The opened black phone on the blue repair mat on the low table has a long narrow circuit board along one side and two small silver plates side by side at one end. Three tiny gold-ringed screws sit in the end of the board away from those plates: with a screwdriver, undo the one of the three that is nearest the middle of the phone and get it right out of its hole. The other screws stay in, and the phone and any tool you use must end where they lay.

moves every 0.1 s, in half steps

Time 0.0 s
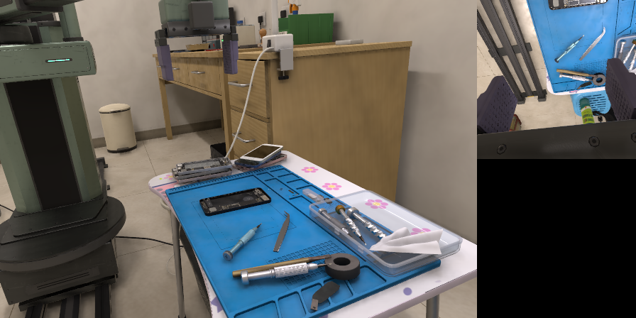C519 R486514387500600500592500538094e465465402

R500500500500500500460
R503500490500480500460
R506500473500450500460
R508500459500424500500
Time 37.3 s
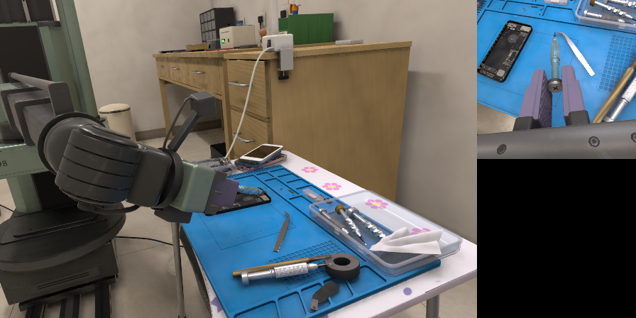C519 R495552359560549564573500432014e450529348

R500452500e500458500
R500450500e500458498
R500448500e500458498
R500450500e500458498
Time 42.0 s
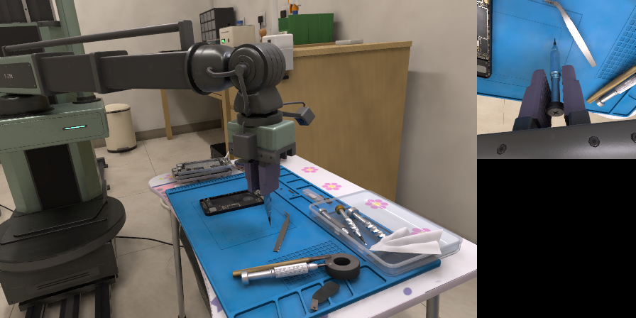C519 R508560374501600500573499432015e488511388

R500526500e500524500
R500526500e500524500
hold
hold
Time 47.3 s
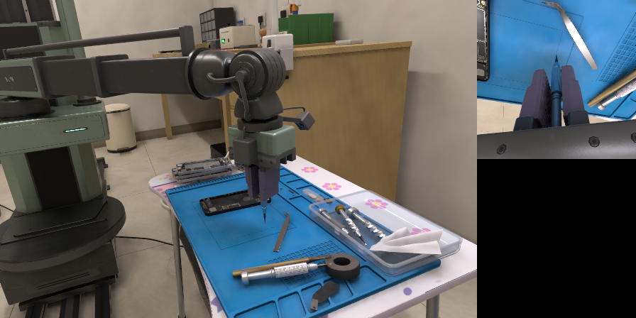C519 R508562374500600500573500432011e488513388

hold
hold
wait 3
R480500526500534500500
R459500554500570500500
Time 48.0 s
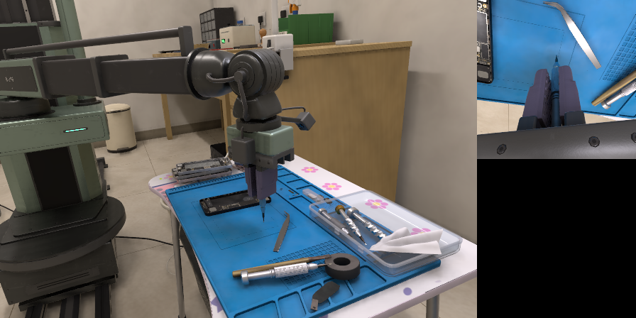C519 R507562376500600500565500424010e486513391

R446498569500590500500
R443500576502598500500
R446500571502592500500
R453500559500578500500
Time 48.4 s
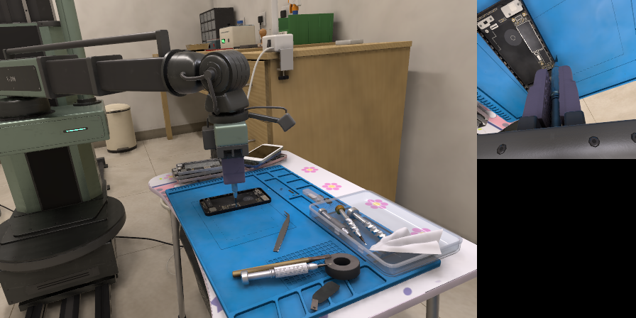C519 R495562392501600500501500400010e473513406

R473500535500546500500
R493500511500516502500
hold
hold
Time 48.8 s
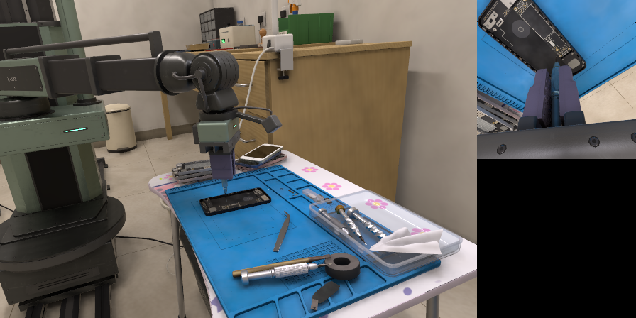C519 R491562397500600500479500402010e470513410

R502500498
R504500498502500498500
hold
hold
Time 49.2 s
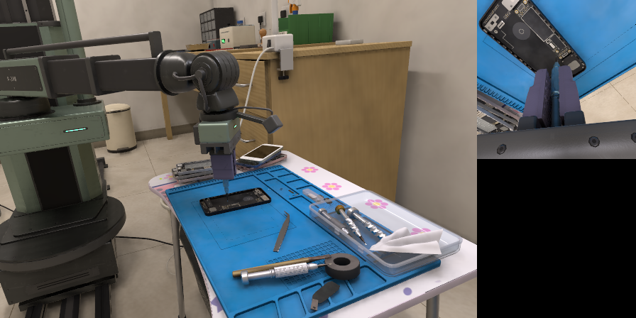C519 R492562396501600500480501402010e470513409

hold
R500500498
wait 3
R498500500
hold
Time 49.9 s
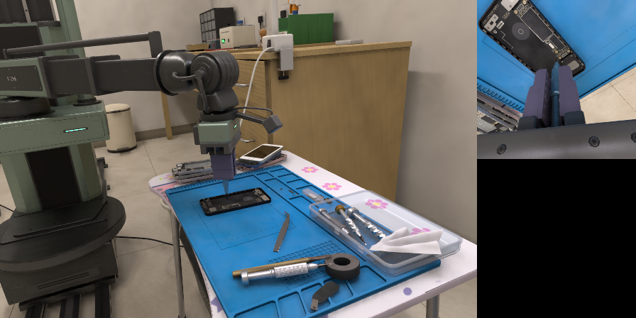C519 R492562396501600500480501402010e470513409

hold
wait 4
R500502500
R500506500
R500508500
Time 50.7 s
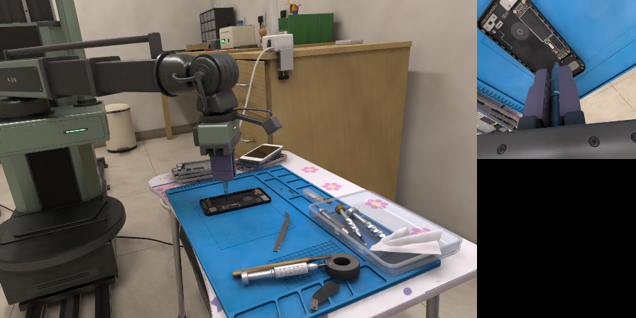C519 R491563396501600500480501402010e470514409

hold
hold
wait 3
R502500500
hold
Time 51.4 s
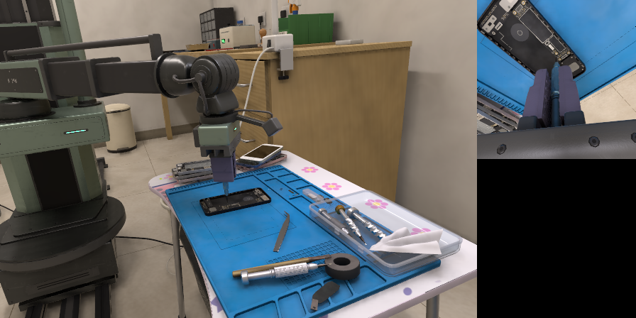C519 R492563396501600500480501402010e470514409

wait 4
R498500500
hold
hold
hold
R502500500
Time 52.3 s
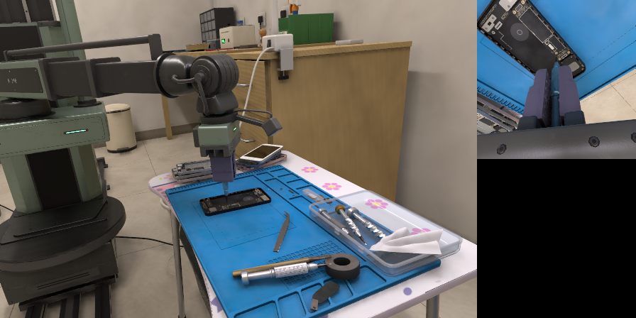C519 R491563396501600500480501402010e470514409

R504500500
hold
R500500500
R498500500
hold
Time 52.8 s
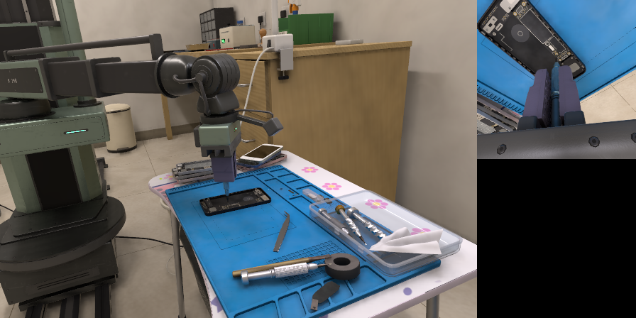C519 R492563396501600500480501402010e470514409

hold
hold
R498500502
hold
hold
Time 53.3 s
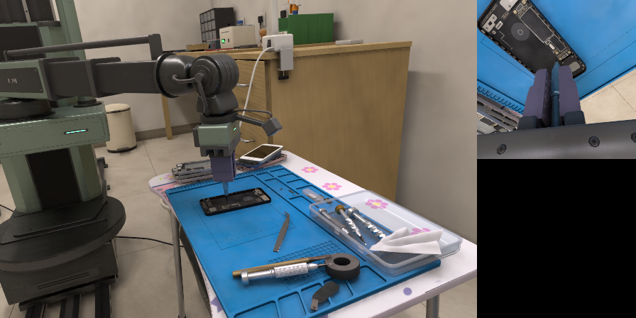C519 R491563396501600500480501402010e470514409

hold
R500500500500500500509
hold
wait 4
R502500500498500502500
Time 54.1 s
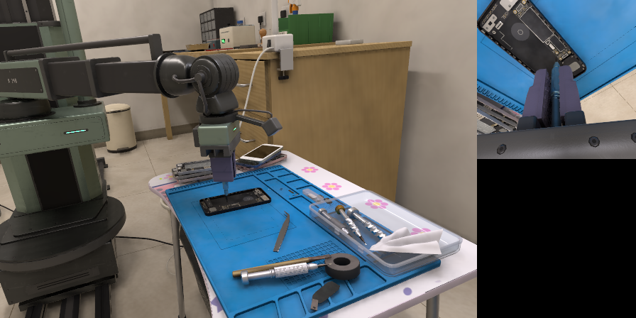C519 R491563396501600500480501402010e470514409

hold
hold
hold
R500504500
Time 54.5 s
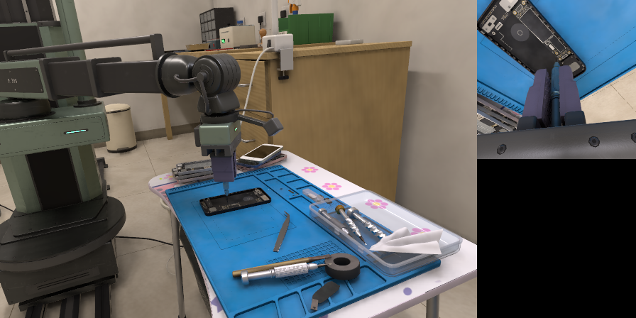C519 R492563396500600500480500402010e470514410

R500510500e498510498
R500514498e498514498
R500512498e498510498
hold
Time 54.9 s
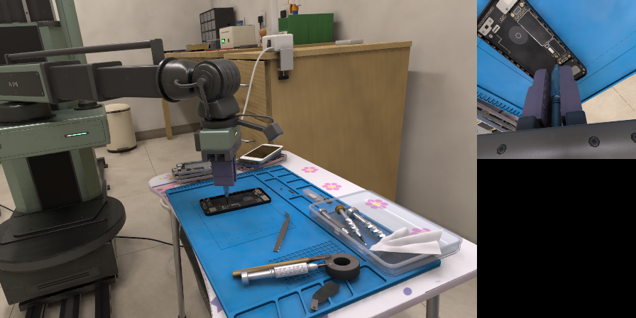C519 R492565396500600500480500402011e470517409

R500502500500500500509
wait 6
R500502500500500500490
R500502500500492500500
R500502500500456500500
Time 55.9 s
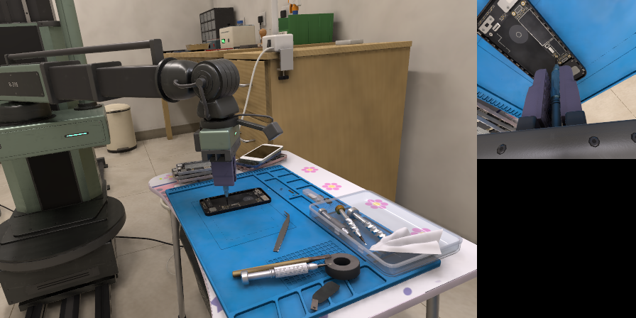C519 R492565396501600499482500402011e470517410

R502502500500420502500
R502502500500404502500
R500502500500400500500
R500502500500400500500
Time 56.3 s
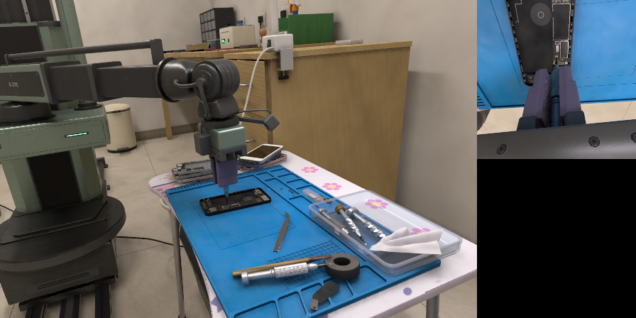C519 R492565396501600499556499417010e470517410

R502502498500400502500
R502502498500400502500
R500502500500400500500
R502502500500400500500
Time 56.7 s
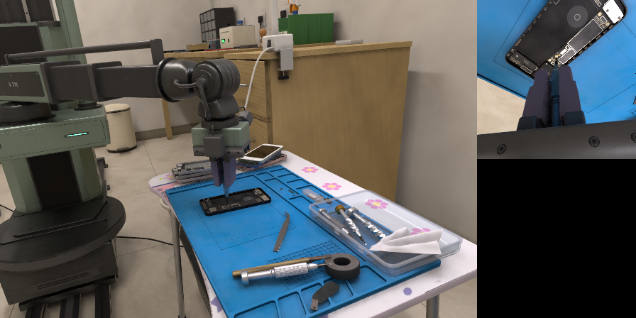C519 R492565396500600500598499479010e470517409

R502502498500406500500
R502502498500442500500
R502502498500480500500
hold
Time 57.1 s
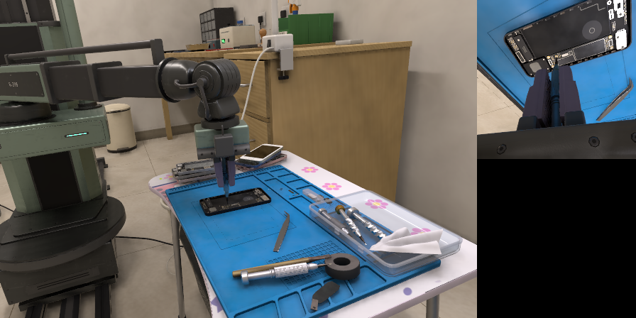C519 R492565396500600500599500514010e470517409

hold
hold
R502502500498492500500
R502502500498454500500
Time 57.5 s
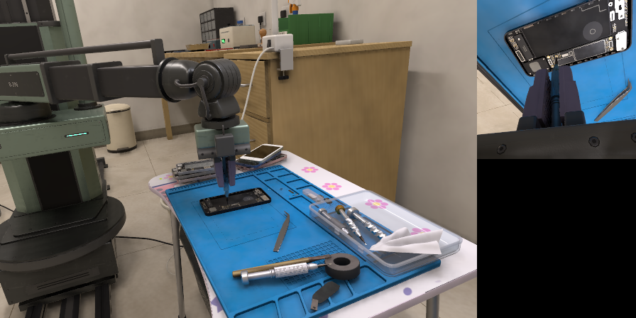C519 R492565396500600499598500522010e471517409

R502502500500412500500
R502502500500394500500
R502502498500390500500
R502502498500390500500
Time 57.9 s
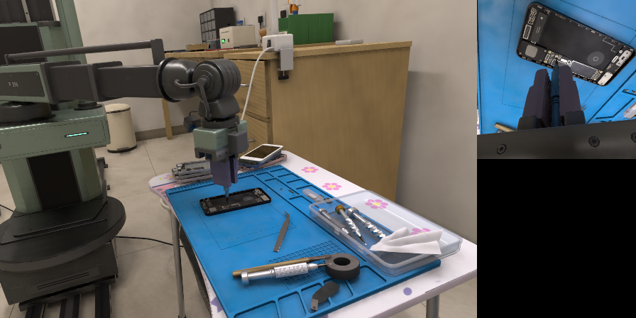C519 R492565396500600500552500585010e471517409

R502502500500390500500
R502502500500390500500
R502502500500390500500
R502502500500390500500
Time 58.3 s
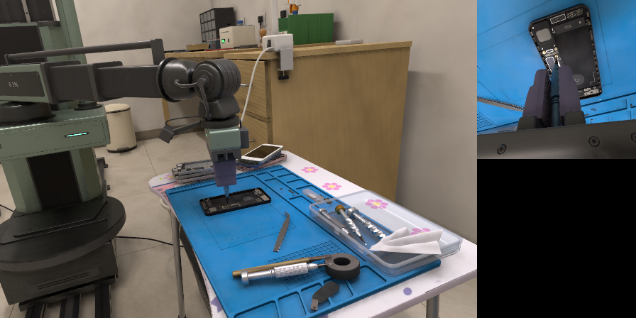C519 R492565396500600500471500596010e471517409

R502502500500390500500
R502502500500390500500
R502502500500390500500
R502502500500390500500
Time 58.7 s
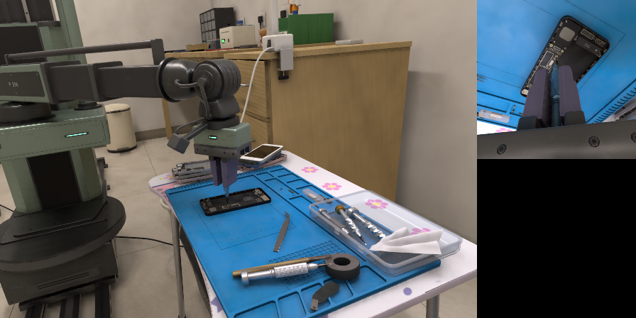C519 R492565396500600499409500543010e471517410

R502502498502390500500
R502502498502390500500
R500502500500390498500
R500502500500390498500
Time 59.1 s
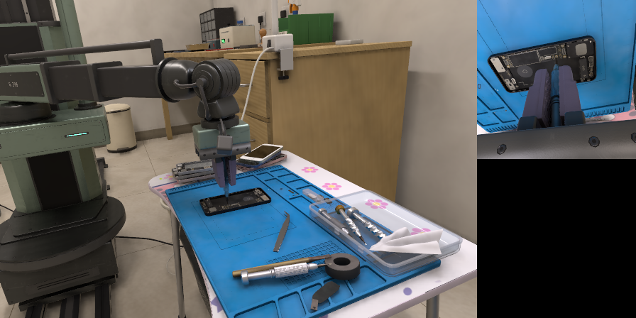C519 R492565396501600500408500461010e470517409

R502502500500398500500
R502502500500436500500
hold
R502502500500496500500
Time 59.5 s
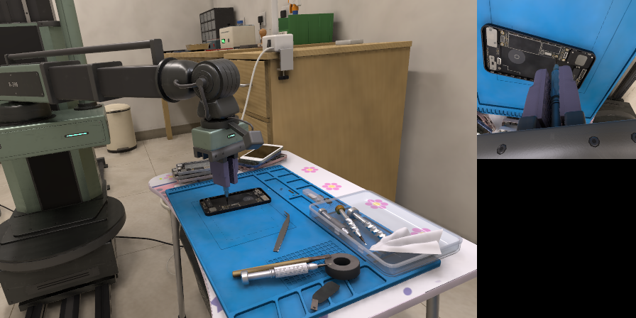C519 R492565396500600500430500429010e470517409

hold
hold
R500502500
hold
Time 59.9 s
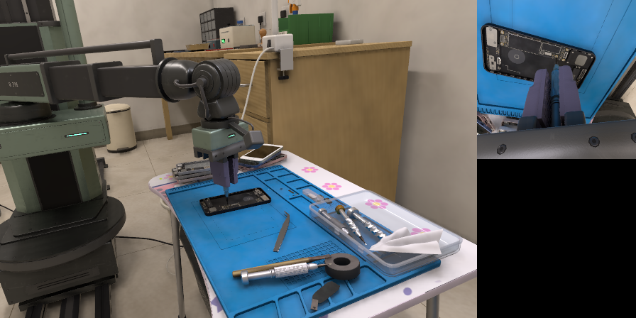C519 R492565396500600500430500429010e470517409

hold
R500502500500500500510
R500502500500500500504
R502502500500504502500
R502502500500538502500
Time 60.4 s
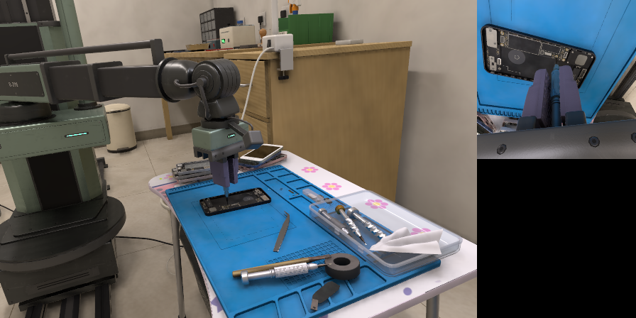C519 R492565396500600499426500433016e470517409

R502502500500582500500
R500502498502606498500
R500502498502612500500
R500502500500612500500
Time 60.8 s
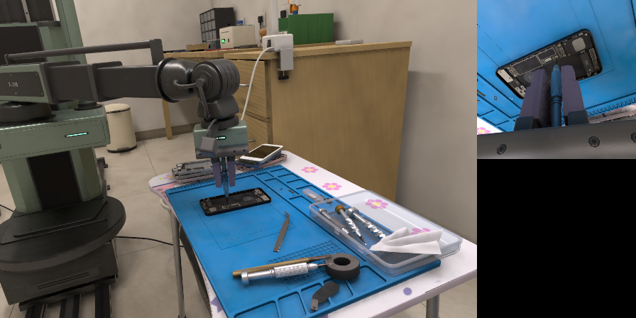C519 R492565396500600500400500505014e470517409

R502502500500612500500
R502502500500612500500
R500502500500612500500
R500502500502612500500
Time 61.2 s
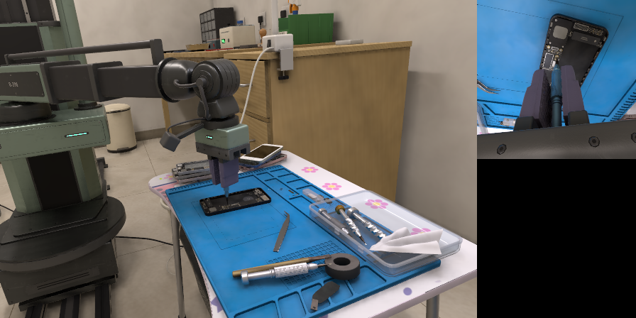C519 R492565396501600499439501579014e470517410

R502502500502612500500
R502502500500612500500
R500502500500612500500
R500502500502612500500
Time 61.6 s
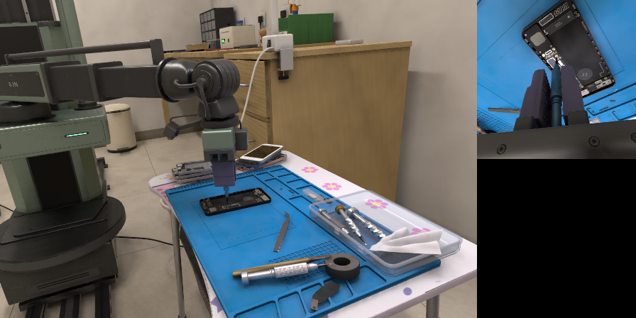C519 R492565396501600499520500598014e470517410

R500502500502612500500
R502502500500612500500
R502502500500612500500
R500502498502612500500
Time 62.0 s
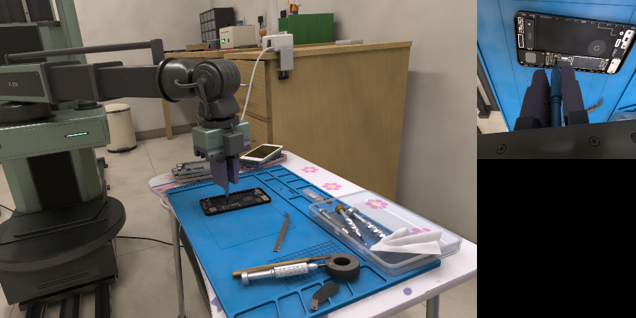C519 R492565396500600500587500549014e470517410

R500502498502612500500
R502502500500612500500
R502502500500612500500
R500502500500612500500
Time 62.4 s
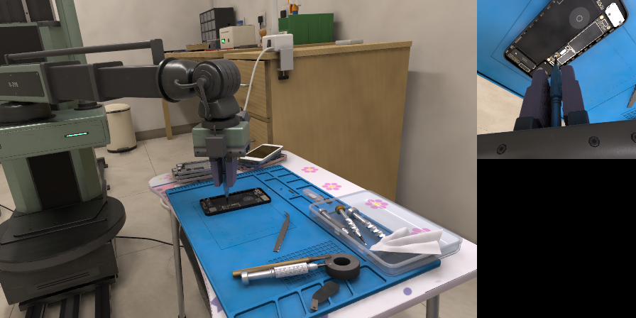C519 R492565396500600500594500467014e470517409

R500502500500612500500
R502502500500612500500
R502502500500612500500
R500502500500612498500
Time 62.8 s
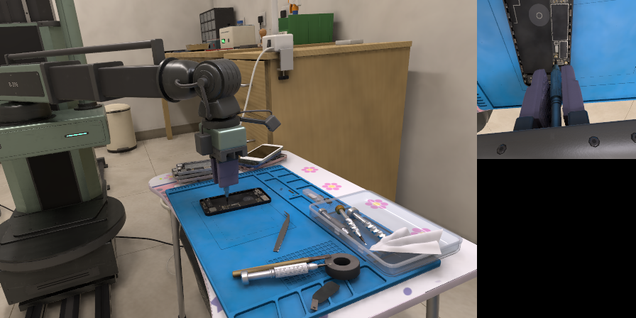C519 R492565396500600499536500407014e471517409

R500502500500610498500
R500502500502574500500
R500502500502528500500
R500502500500506500500
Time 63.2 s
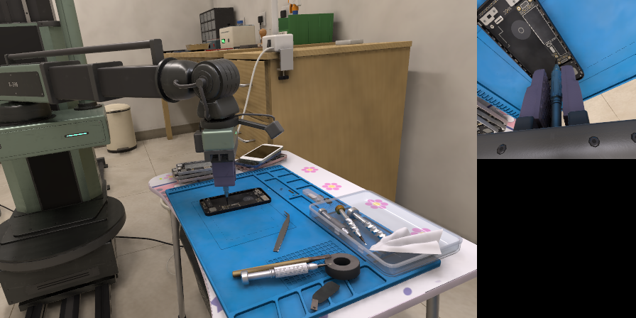C519 R492565396501600500493500400014e470517409

hold
R502502500
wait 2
R500502500500500500486
hold
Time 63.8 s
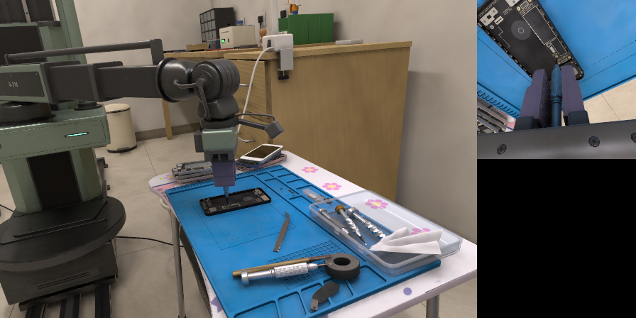C519 R492565396501600500493500400013e470517409

hold
hold
R502502500500496500500
R502502500500462500500
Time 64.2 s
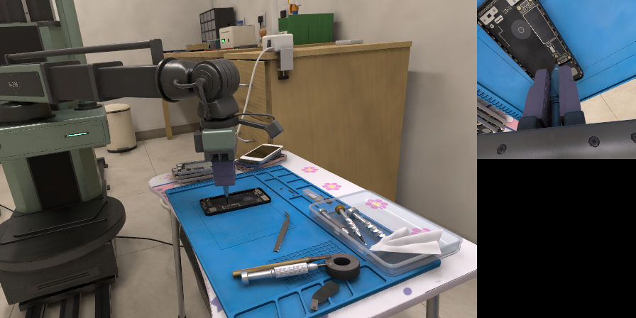C519 R492565396501600500499500400010e470517409

R502502500500418500500
R502502500500394500500
R502502500500388500500
R502502500500388500500
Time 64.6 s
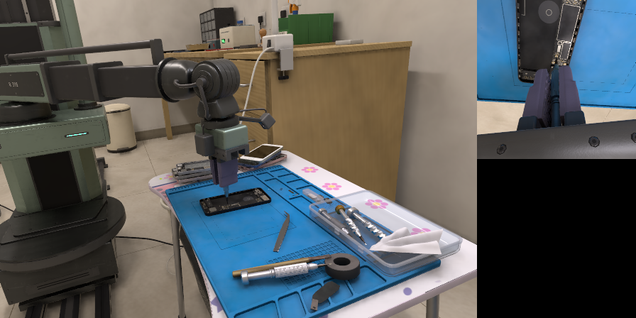C519 R492565396500600500562499422010e470517409

R502502500500388500500
R500502500500388500500
R500502500500388500500
R502502500500388502500
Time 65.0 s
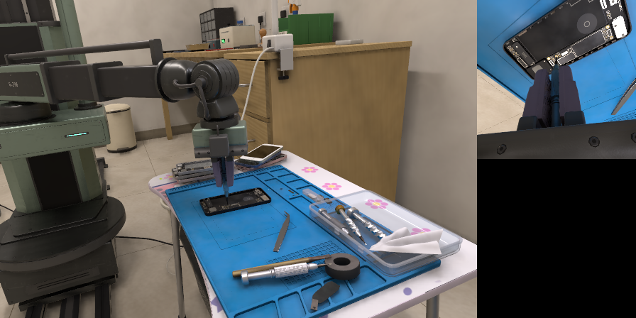C519 R492565396501600500600499506010e470517410

R502502500500388502500
R502502500500388500500
R502502500500388500500
R500502498500388500500
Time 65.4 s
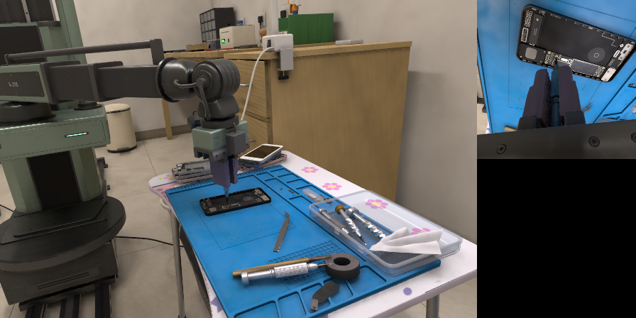C519 R492565396500600500560500580010e470517409

R500502498500388500500
R502502498500388500500
R502502500498388502500
R502502500498388500500
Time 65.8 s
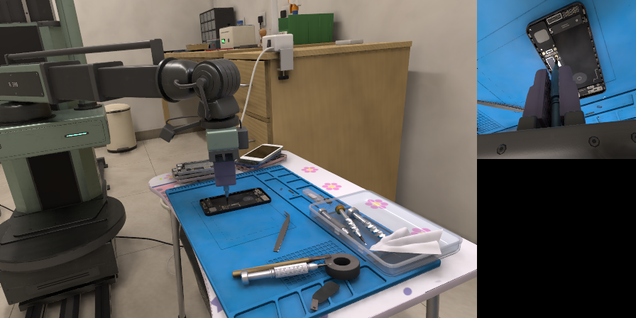C519 R492565396500600500479500598010e470517409

R502502500498388500500
R502502500500388500500
R502502500500388500500
R502502498500388500500
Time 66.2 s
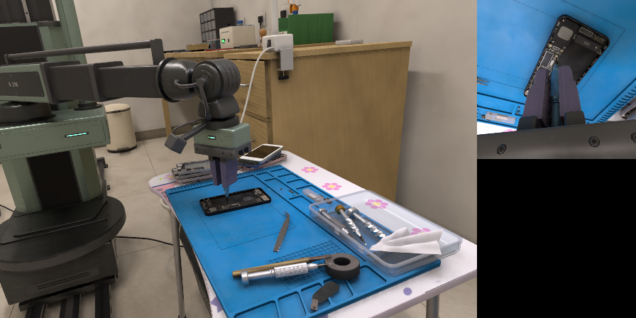C519 R492565396500600500412500548010e470517409

R502502498500388500500
R502502500500388500500
R500502500498388498500
R500502498500388498500
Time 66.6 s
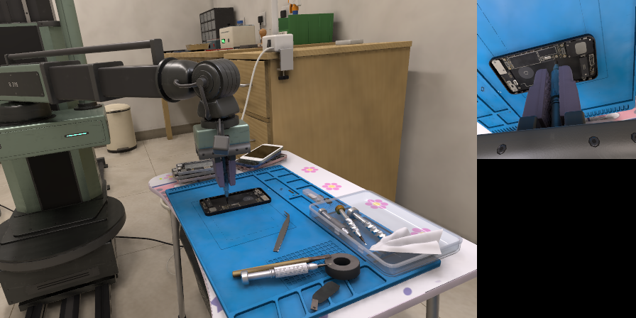C519 R492565396501600500406501465010e470517409

R502502500500392500500
R502502500498428500500
R502502500500472500500
hold
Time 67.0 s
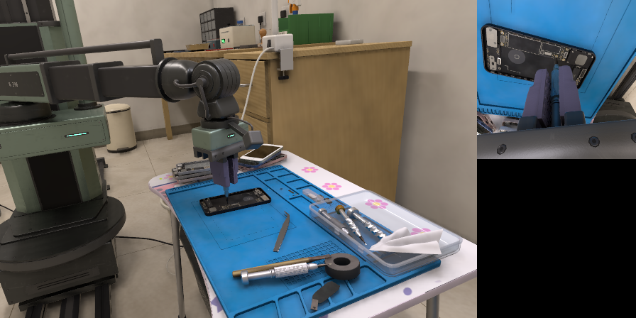C519 R492565396500600500429500429010e470517409

R502502500500498500500
hold
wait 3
R502500500
hold
